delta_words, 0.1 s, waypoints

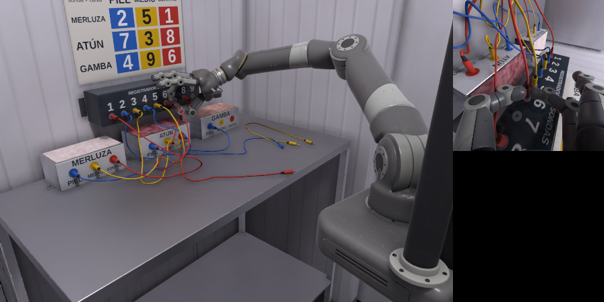R -192 310 1165, -85 40 -34, -30 -91 -30, 4, tips 0 -16 158, 30 94 177, 0 11 161, -30 95 176. Base. Camera 475, -1 39 92, 100 2 0

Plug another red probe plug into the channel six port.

R left 4 away 5 tipaway 0 close 4t500517490i500500500m500474482r500499500 B500500500
